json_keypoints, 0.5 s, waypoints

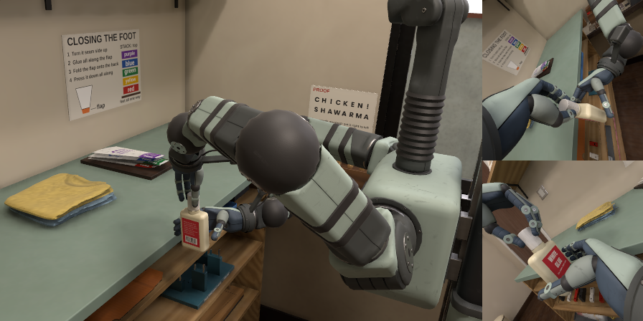R 440 124 861, 6 100 -4, 100 -6 1, 81, tips 12 -7 104, 18 86 105, 3 86 105, -10 86 103. L 442 133 938, -2 -7 -100, -62 78 -5, 16, tips 14 -25 104, 18 -54 106, 4 -53 105, -11 -47 102. Base. Camera 15 841 1331, 39 -85 -35, -90 -43 4
{"right": {"points": [433.6, 3.8, 865.2, 390.1, 126.4, 860.1, 490.6, 120.7, 861.4], "thumb": [12.4, -7.5, 104.1], "index": [18.1, 86.2, 104.9], "middle": [3.4, 86.1, 105.5], "ring": [-10.4, 86.3, 102.6]}, "left": {"points": [443.6, 142.0, 1057.6, 430.4, 147.1, 937.1, 452.7, 118.9, 938.9], "thumb": [13.7, -25.1, 104.2], "index": [18.2, -54.0, 105.5], "middle": [4.1, -53.5, 105.0], "ring": [-10.7, -47.3, 102.4]}, "base": [0.0, 0.0, 0.000]}

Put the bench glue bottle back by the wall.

{"right": {"points": [431.5, 2.5, 870.6, 389.3, 124.8, 862.3, 486.9, 119.3, 860.8], "thumb": [12.4, -4.5, 105.1], "index": [18.1, 83.2, 105.9], "middle": [3.4, 85.1, 105.5], "ring": [-10.4, 85.3, 102.6]}, "left": {"points": [443.9, 141.5, 1058.2, 435.5, 140.6, 938.0, 448.2, 124.5, 939.0], "thumb": [14.6, -44.5, 97.0], "index": [16.9, -40.2, 100.7], "middle": [4.3, -45.0, 101.5], "ring": [-10.7, -47.7, 102.3]}, "base": [0.0, -0.1, 0.000]}
